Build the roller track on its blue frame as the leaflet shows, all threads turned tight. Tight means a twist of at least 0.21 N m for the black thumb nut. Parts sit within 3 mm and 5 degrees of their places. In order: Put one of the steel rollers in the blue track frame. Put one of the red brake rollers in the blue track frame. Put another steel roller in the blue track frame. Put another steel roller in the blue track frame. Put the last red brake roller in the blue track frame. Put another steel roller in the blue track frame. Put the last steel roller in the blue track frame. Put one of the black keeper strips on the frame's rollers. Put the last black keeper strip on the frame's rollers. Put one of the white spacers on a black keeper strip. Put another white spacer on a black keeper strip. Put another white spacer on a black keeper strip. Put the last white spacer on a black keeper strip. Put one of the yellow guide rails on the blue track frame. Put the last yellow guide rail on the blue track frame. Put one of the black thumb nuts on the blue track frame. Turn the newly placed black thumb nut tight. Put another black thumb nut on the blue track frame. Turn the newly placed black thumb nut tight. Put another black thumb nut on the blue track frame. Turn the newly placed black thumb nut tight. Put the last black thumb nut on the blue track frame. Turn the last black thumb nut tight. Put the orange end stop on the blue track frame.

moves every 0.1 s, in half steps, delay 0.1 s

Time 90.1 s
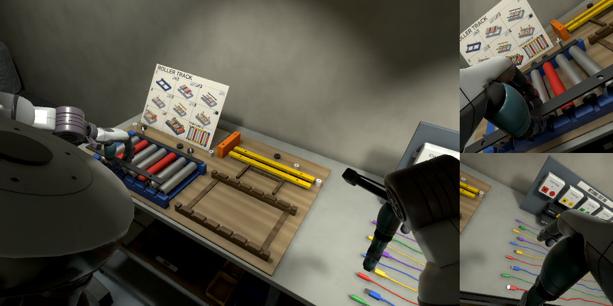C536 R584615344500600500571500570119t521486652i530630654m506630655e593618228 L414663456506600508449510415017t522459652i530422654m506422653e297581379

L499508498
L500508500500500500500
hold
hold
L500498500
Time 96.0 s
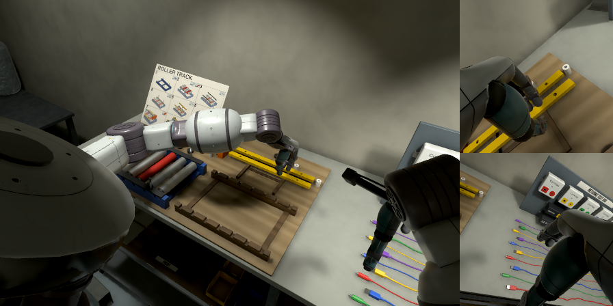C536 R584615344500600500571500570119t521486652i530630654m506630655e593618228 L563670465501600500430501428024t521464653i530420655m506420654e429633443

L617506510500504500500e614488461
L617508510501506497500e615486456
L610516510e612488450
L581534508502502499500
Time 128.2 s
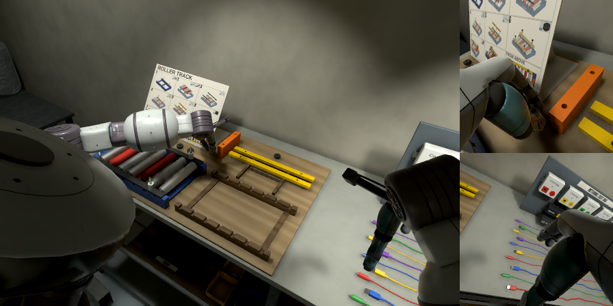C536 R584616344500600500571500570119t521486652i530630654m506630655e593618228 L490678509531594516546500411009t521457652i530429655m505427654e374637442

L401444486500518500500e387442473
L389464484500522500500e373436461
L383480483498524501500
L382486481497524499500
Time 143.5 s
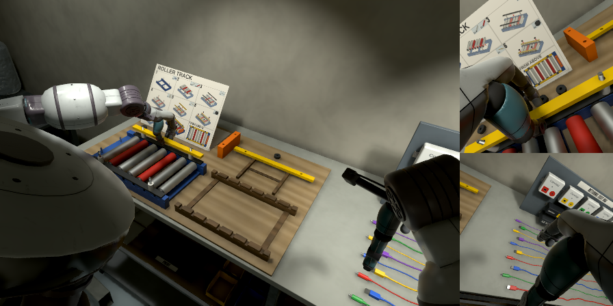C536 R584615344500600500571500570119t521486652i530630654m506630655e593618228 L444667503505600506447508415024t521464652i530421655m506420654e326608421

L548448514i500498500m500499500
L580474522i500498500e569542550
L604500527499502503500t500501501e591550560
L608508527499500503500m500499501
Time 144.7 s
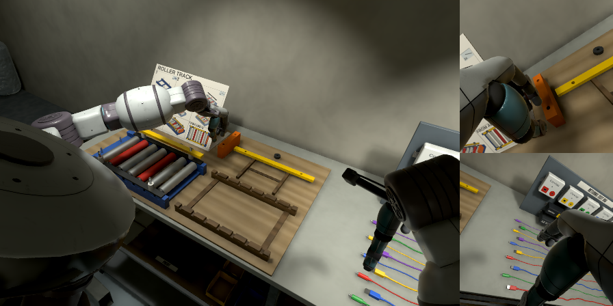C536 R584615344500600500571500570119t521486652i530630654m506630655e593618228 L499664506504600504447505415029t521466653i530418655m506418655e372628443

L606512480
L608514479500500500500e598512510
L608514479
L609512480500500500500
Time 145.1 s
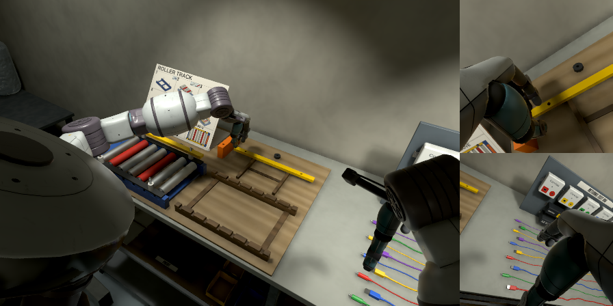C536 R584615344500600500571500570119t521486652i530630654m506630655e593618228 L521666502503600503447504415029t521466653i530418655m506418655e392633446

L606514480
L606512480500500500500
L606518480501500502500e602502489
L600526481e596500486
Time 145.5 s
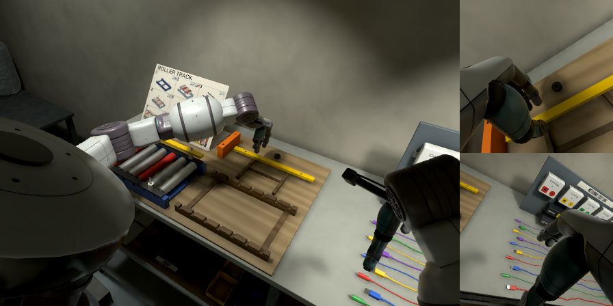C536 R584615344500600500571500570119t521486652i530630654m506630655e593618228 L543669498503600502447503415029t522466653i530418655m506418655e414635445

L571540486500500500500
L537550492
L509540499
hold
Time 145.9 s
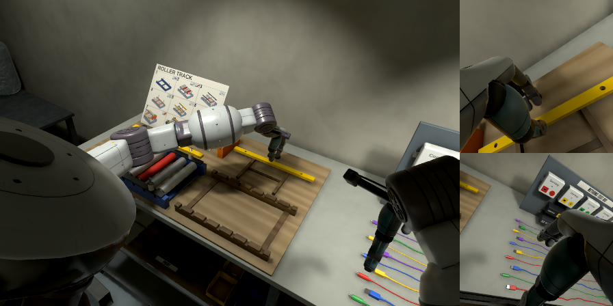C536 R584616343500600500571500570119t521486652i530630654m506630655e593618228 L556677495502600502447502415029t522466653i530418655m506418655e429636442

hold
L499500498
hold
hold
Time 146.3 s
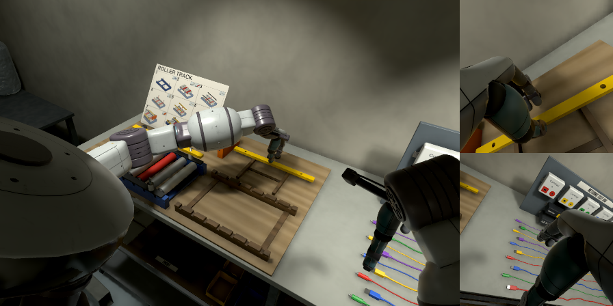C536 R584615344500600500571500570119t521486652i530630654m506630655e593618228 L556678495502600502447503415029t522466653i530418655m506418655e428637442

hold
L499502503
hold
hold
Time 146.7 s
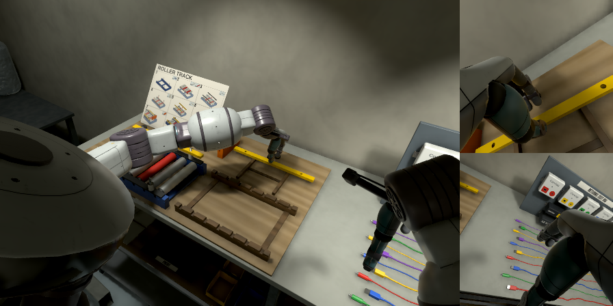C536 R584615344500600500571500570119t521486652i530630654m506630655e593618228 L556678495502600502447503415029t522466653i530418655m506418655e428638442

hold
L501514497
L501528497501500502500
L501536497
L502530499t500498500i500502500m500503500
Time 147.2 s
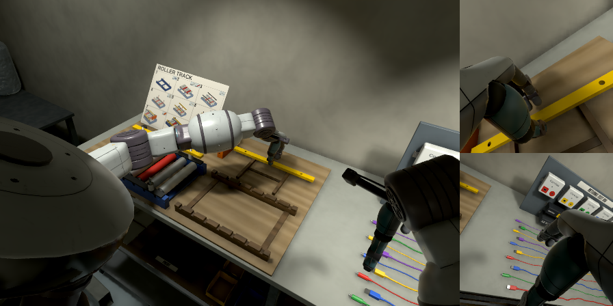C536 R584615344500600500571500570119t521486652i530630654m506630655e593618228 L556682495502600502447503415029t522466653i530418655m506418655e429639442

L500522500t500495500i500505500m500506500
L500514500i500505500
Lt500496500i500505500m500506500
Lt500501500i500505500m500501500
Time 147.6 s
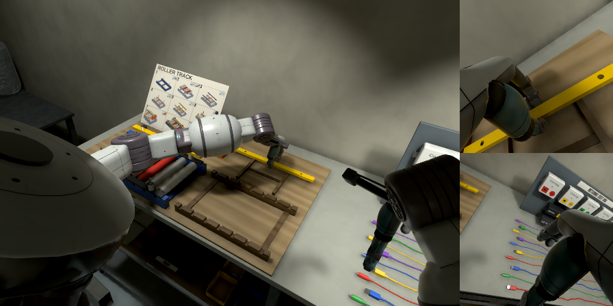C536 R584615344500600500571500570119t521486652i530630654m506630655e593618228 L556686495502600502447503415020t522463653i530422655m506422655e429641441

Lt500497499i500502499m500502499
Lt501490497i500505498m500504498
Lt501483495i500509496m501506497
Lt501482495i500510497
L500494500
L500482500m500506498
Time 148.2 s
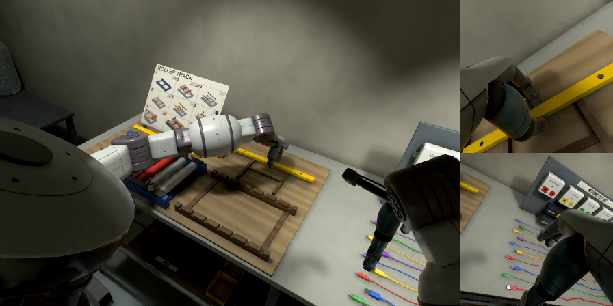C536 R584615344500600500571500570119t521486652i530630654m506630655e593618228 L556686495502600502447503415017t522461653i530424654m506424654e429641441

L500454500e500476507
L500428500e499464510
L500402500e502456511
L495394499e502454511
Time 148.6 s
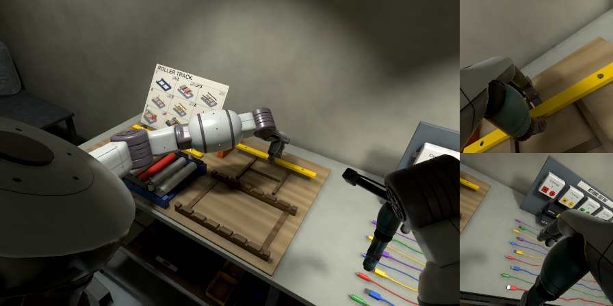C536 R584616344500600500571500570119t521486652i530630654m506630655e593618228 L556678495502600503447503415017t522461653i530424654m506423655e429637442

L480392493e486454513
L459402489
L432428482
L408456477
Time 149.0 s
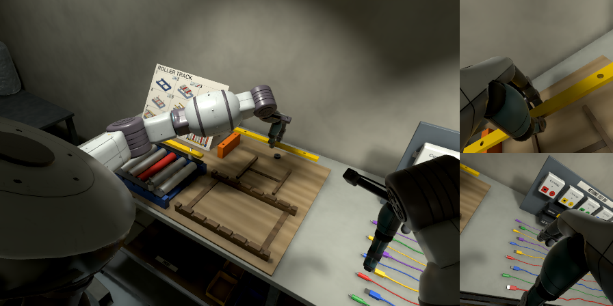C536 R584616344500600500571500570119t521486652i530630654m506630655e593618228 L552657494502600503447504415017t522461653i530424654m506423655e426629445

L393484472
L390498470e386502507
L391506469e385498502
L391506469e387496497
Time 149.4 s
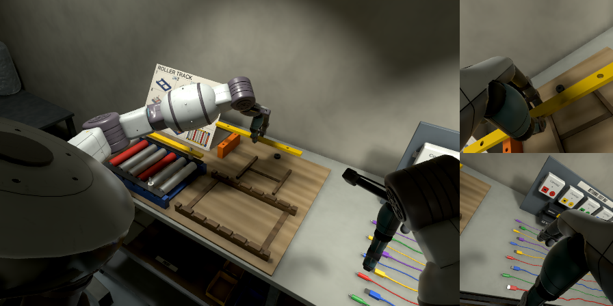C536 R584615344500600500571500570119t521486652i530630654m506630655e593618228 L532651488502600503447504415017t522461653i530424654m506423655e406628447

L391506469e388496491
L390506470e385492486
L390508470e387488481
L390506470e386482476
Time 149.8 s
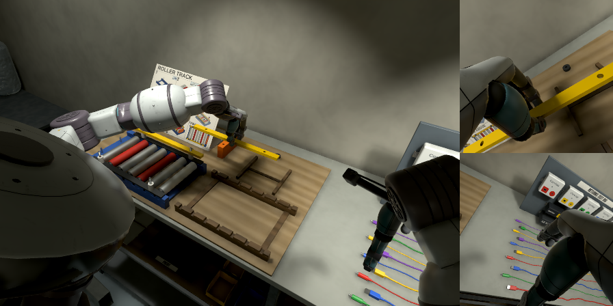C536 R584616344500600500571500570119t521486652i530630654m506630655e593618228 L510652482502600504447504415017t522461653i530424654m506423655e382627445

L391506471e385476470
L390508470
L391504469
L391506469
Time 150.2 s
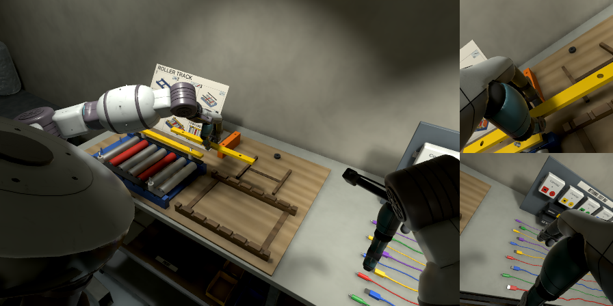C536 R584615344500600500571500570119t521486652i530630654m506630655e593618228 L488653476502600503447504415017t522461653i530424654m506423655e359623439

L390506470
L390506470
L390504470
L392504470
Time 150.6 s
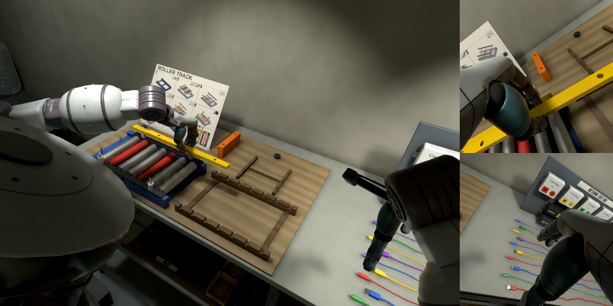C536 R584616344500600500571500570119t521486652i530630654m506630655e593618228 L466654470502600503447504415017t522461653i530424654m506423655e336613428

L392504470
L392504470e405426405
L391504469e415428399
L390504470e423430392
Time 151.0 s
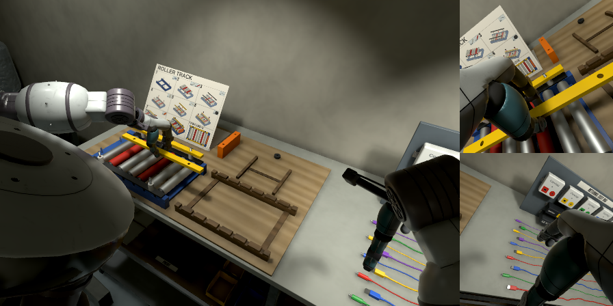C536 R584615344500600500571500570119t521486652i530630654m506630655e593618228 L444655464502600503447504415017t522461653i530424654m506423655e315598411

L391504471e434432391
L396506473
L417516477
L444528484t502484495
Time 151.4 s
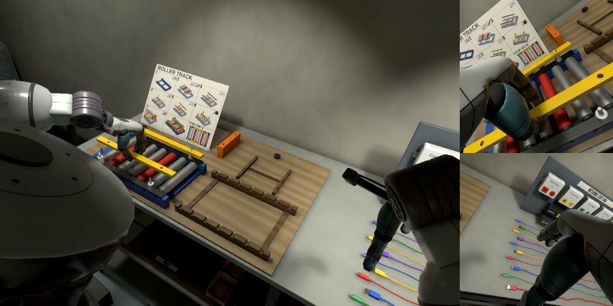C536 R584615344500600500571500570119t521486652i530630654m506630655e593618228 L421656458502600503447504415017t522461653i530424654m506423655e301584388

L473524493
hold
hold
hold
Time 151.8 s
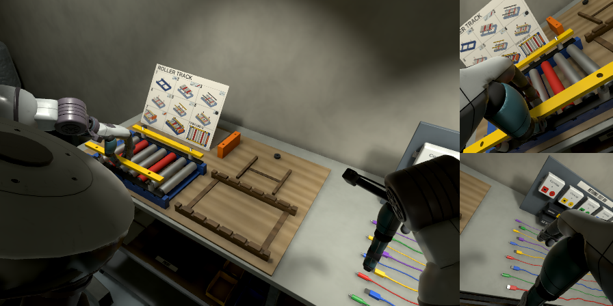C536 R584615344500600500571500570119t521486652i530630654m506630655e593618228 L414661456502600503447503415017t522461653i530424654m506424655e298580381

hold
hold
hold
L502498499
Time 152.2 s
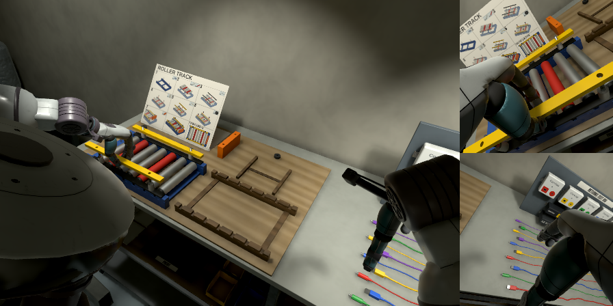C536 R584615344500600500571500570119t521486652i530630654m506630655e593618228 L414660456502600502447503415017t522461653i530424654m506424655e298580381

hold
L500498500
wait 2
L501506502500502500500
L499512503500504500500
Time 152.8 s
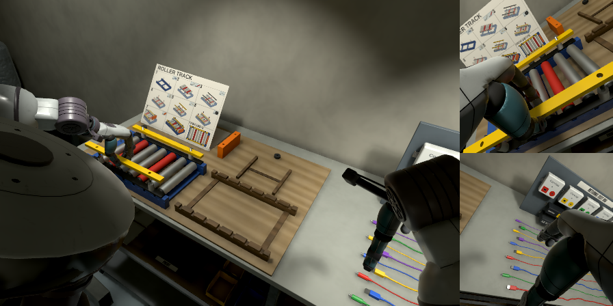C536 R584615344500600500571500570119t521486652i530630654m506630655e593618228 L414660456502600502447503415017t522461653i530424654m506424655e298580381

L499518503
L498518501
L500512500
L500504500
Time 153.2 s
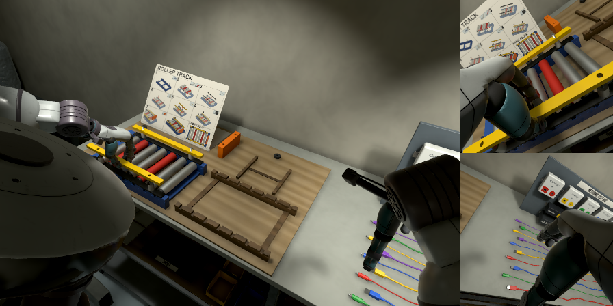C536 R584615344500600500571500570119t521486652i530630654m506630655e593618228 L414663456502600502445503416017t522461653i530424654m506424655e298580382

hold
hold
L500516500
L500530500t501489497i500508497m500505498
L500530500t500496499i500503499m500502499
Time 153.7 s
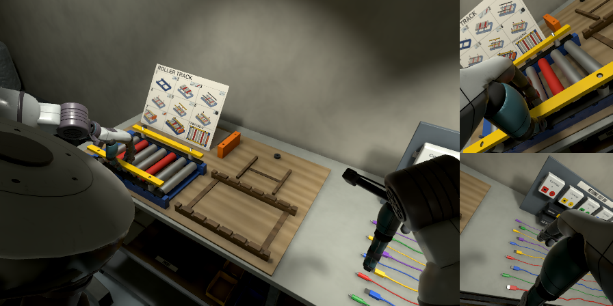C536 R584615343500600500571500570119t521486652i530630654m506630655e593618228 L414666456502600502445503416017t522461653i530424654m506424655e299580382

L500516500t500501500i500499500m500499500
hold
Li500499500m500499500
L499498498t500501500i500499500m500499500
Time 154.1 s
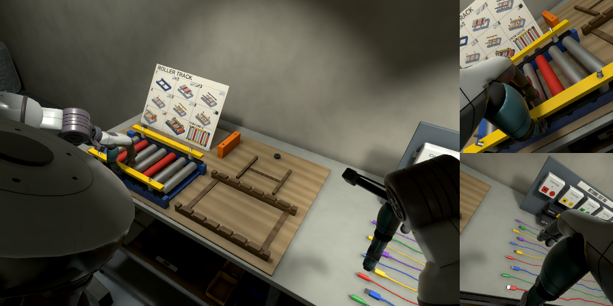C536 R584615344500600500571500570119t521486652i530630654m506630655e593618228 L414669456502600502445503416020t522463653i530422655m506422655e299581384

L500490500t500503500i500497500m500497500
L505462504500502500500t500504500i500496500m500496500e496500493
L512438512500506500500t500501500i500498500m500498500e498500497
L532442535500518500500t500503500i500496500m500496500e511512526
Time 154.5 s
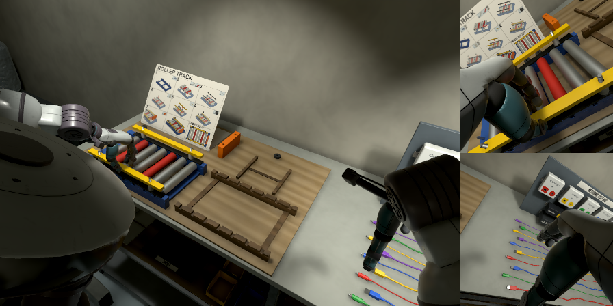C536 R584615344500600500571500570119t521486652i530630654m506630655e593618228 L415664457502600502444503417027t522466653i530419655m506419655e299581383

L553464559500532500500t500504500i500496500m500496499e526530561
L571486577498538501500t500503500
L574498582498540501500m500498500
L573500580500540500500
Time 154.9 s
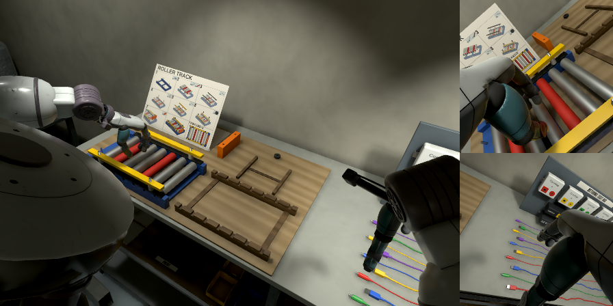C536 R584615343500600500571500570119t521486652i530630654m506630655e593618228 L426657469501600501428502431034t522469653i530415655m506415654e304586393

L569498578500540500500
L569496575500540500500
L571498577500540500500
L572500579503538501500
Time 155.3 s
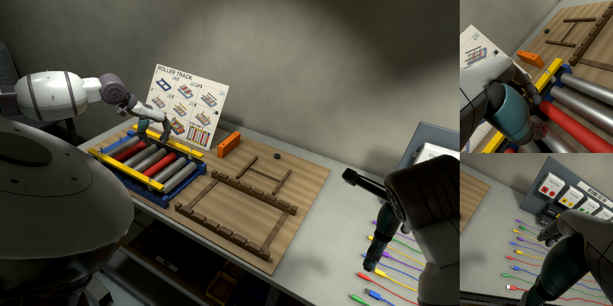C536 R584615343500600500571500570119t521486652i530630654m506630655e593618228 L440657484501600500411501454034t522469653i530415655m506414655e317599412

L572500579503538501500
L571500577501540502500
L569504575500540500500e617558573
L568522573501538502500e618548563
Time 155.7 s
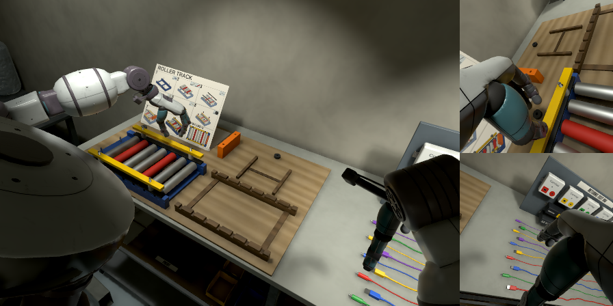C536 R584615344500600500571500570119t521486652i530630654m506630655e593618228 L454657500501600500402501481034t522469653i530415655m506414655e336614428

L562546570501534502500
L545578550501526502500
L527596530503514501500
L510596513503506501500
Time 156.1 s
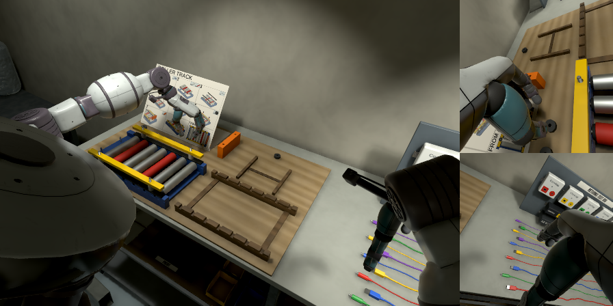C536 R584616344500600500571500570119t521486652i530630654m506630655e593618228 L466668513500600499400500503034t522469653i530415655m506414655e359624439

L500576504
L497544499
hold
L499502498
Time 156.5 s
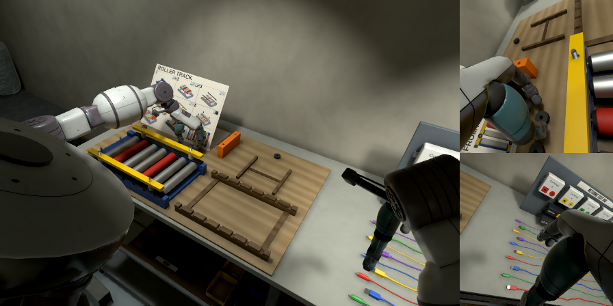C536 R584615344500600500571500570119t521486652i530630654m506630655e593618228 L467682514500600500400500504034t522469653i530415655m506414655e362630439

hold
hold
hold
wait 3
L499522503
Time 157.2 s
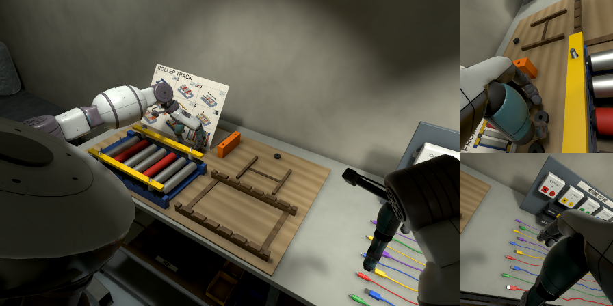C536 R584615344500600500571500570119t521486652i530630654m506630655e593618228 L466682513500600500400500504034t522469653i530415655m506414655e361630439

L499540503t500499500i500502500m500502500e502506499
L500540500t500496500i500505500m500505500
L501518502m500505500
L500506500t500496500i500505500m500505500
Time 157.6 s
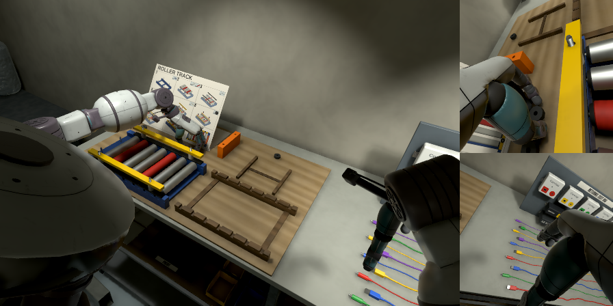C536 R584615344500600500571500570119t521486652i530630654m506630655e593618228 L466688514500600500400500504029t522467653i530418655m506417655e362631439

Lt499497500i500505500m500505500
Lt499500500i500505500m500505500
Lt500502500i499500500m500505500
Lt500499500i500502500m500501500
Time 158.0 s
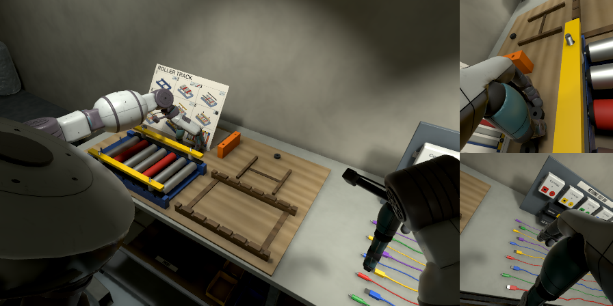C536 R584615344500600500571500570119t521486652i530630654m506630655e593618228 L466688514500600500400500504023t521466653i530422655m506423655e362631439

L500500500t501488498i500507498m500502499
L500494500t502480495i500512496m500503498
L502484499t501484496i499510497
L501458497500498500500t501483495i499511496m501505497
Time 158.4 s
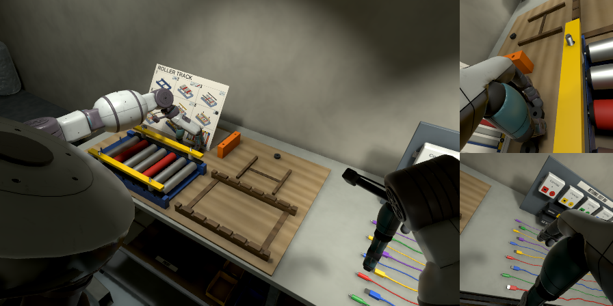C536 R584615344500600500571500570119t521486652i530630654m506630655e593618228 L466687514500600500400500504019t522463653i530423654m505424655e362631439

L500434493
L502414480500496500500i499512496
L506408462500492500500t501482495i499513496m500507498
L509416439500488500500t501479493i499514495m500507497
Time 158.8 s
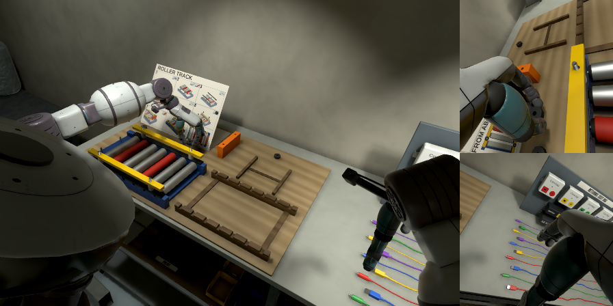C536 R584615344500600500571500570119t521486652i530630654m506630655e593618228 L467674511500600500400500501019t522463653i530423654m506423654e360628439

L511430424500484500500t501478493i499515495m501508497e449460484
L513444411498482501500
L512452410498482501500
L511478424499484498500
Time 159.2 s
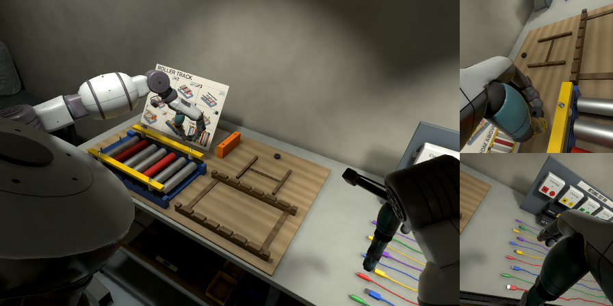C536 R584615344500600500571500570119t521486652i530630654m506630655e593618228 L469660495499600500401499490018t522462653i530424654m506424654e350620436

L509500448499488498500
L504510475
hold
hold
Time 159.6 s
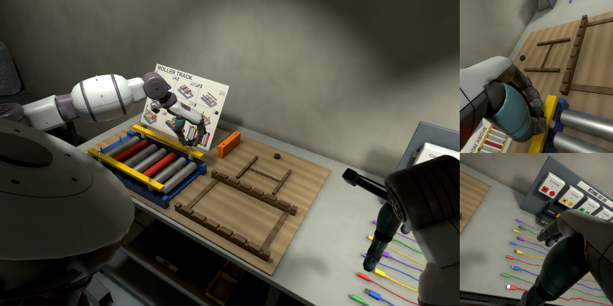C536 R584615343500600500571500570119t521486652i530630654m506630655e593618228 L470659486500600500401500483018t522462653i530423654m506424654e344618433

hold
L500506500
L502514499499500498500
L502520499
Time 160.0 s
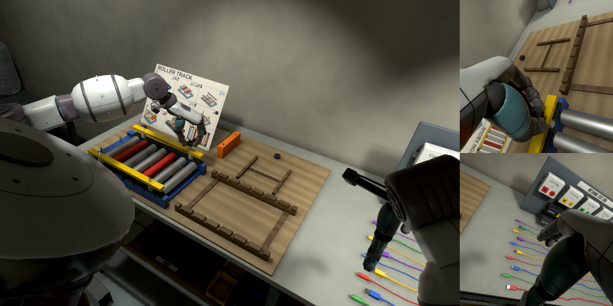C536 R584615344500600500571500570119t521486652i530630654m506630655e593618228 L470659486500600500401500483018t522462653i530423654m506424654e344618433

L500518500
L500510500
L500504500
hold
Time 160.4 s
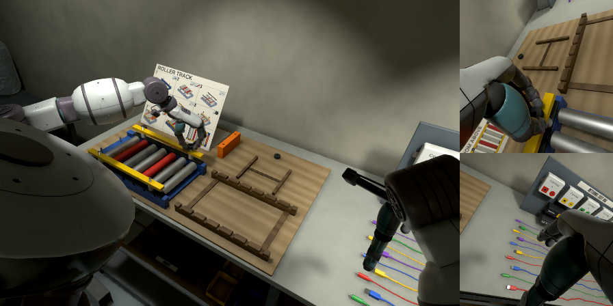C536 R584615344500600500571500570119t521486652i530630654m506630655e593618228 L471663486501600500401501483018t522462653i530423654m506424654e344618433

hold
L500504500500506500500
L499508498500518500500
L497508499500544500500
L498506501500568500500t500481494i499514495m501507497
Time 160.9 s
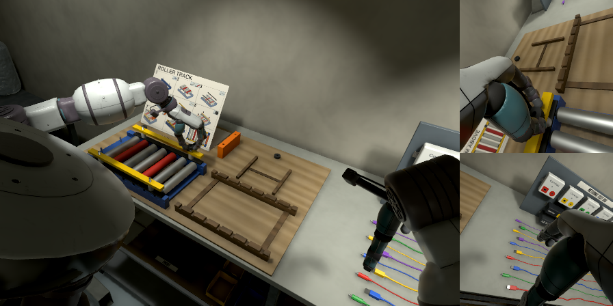C536 R584615344500600500571500570119t521486652i530630654m506630655e593618228 L470663486501600500400501492018t522462653i530423654m506423654e344619433

L498502501500558500500t500491498i500506498m500503499
L500502500498530501500t501500500i501500500m500501500
Lt500501500i500499500m500499500
Lm500499500
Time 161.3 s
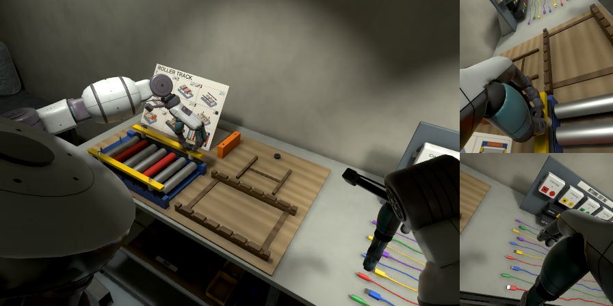C536 R584616344500600500571500570119t521486652i530630654m506630655e593618228 L470664486501600499403501524021t522464653i531422654m505423654e351623436

Li499499500m500498500
Lt500501500i500498500m500498500
Lt500505500i500493500m501493500
Lt500507500i500492500m501492500
Lt500505500i500495500
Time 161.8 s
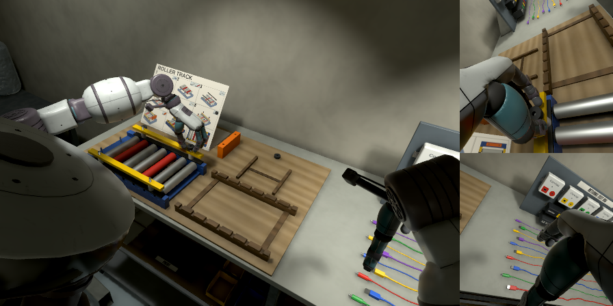C536 R584615344500600500571500570119t521486652i530630654m506630655e593618228 L470664486500600499403501524030t522467653i530417654m506417654e352623436

Lt500501500m500498500
Lm500501500
hold
L518500510
L539502523501500502500e542508517
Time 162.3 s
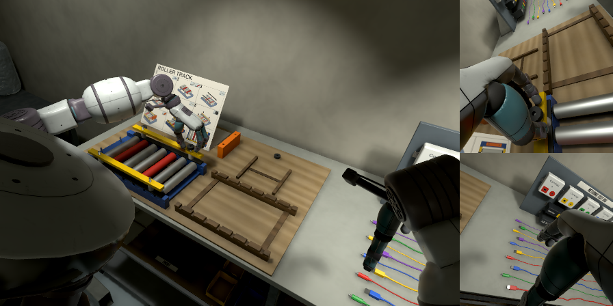C536 R584615344500600500571500570119t521486652i530630654m506630655e593618228 L470664486500600499403501523035t522470653i530414654m506415654e352623436

L554502522
L556502509t499497500
L552502481t500492499
L542500457t503490499
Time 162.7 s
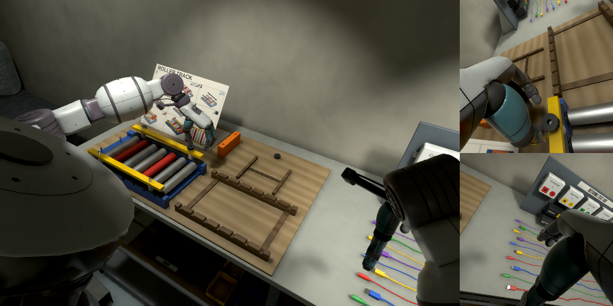C536 R584616344500600500571500570119t521486652i530630654m506630655e593618228 L480664489499600499403500523041t518476654i530414654m506415654e361625440

L511498447t505491499
L474498452502498499500t507495500
L449496476t502500500
L446500499t500504501
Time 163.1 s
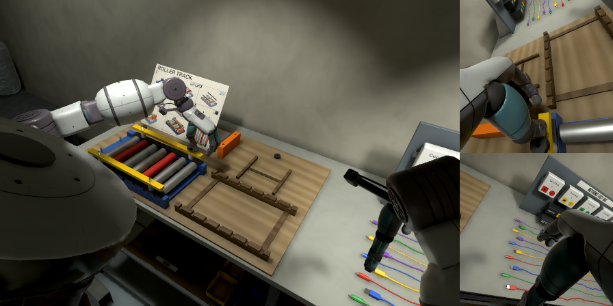C536 R584616343500600500571500570119t521486652i530630654m506630655e593618228 L481664480499600500403499523030t522465652i530414654m506415654e359625439

L460502523t499506501
L477504539t497507501
L498502545t495507501
L517502545t491505501e537504515
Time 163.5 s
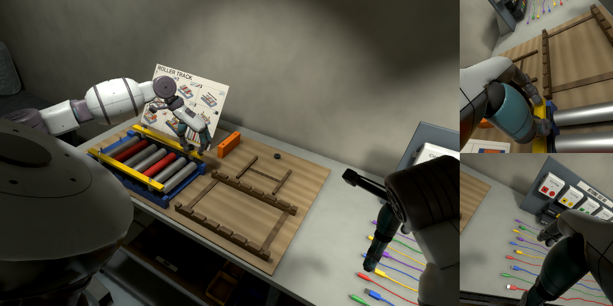C536 R584615343500600500571500570119t521486652i530630654m506630655e593618228 L473664484500600500403500523035t528470653i530414654m506415654e353623437

L536502530t490499500
L547502509t493495499
L549500481t496493499
L543498459t501491499
